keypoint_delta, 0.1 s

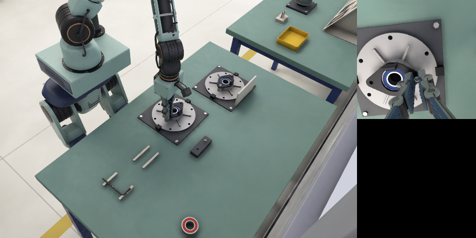R 5 847 735, 0 100 0, -50 0 -86, 9. Camera 1769, 4 77 64, 100 -5 0

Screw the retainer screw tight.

R499501500496500493504500508
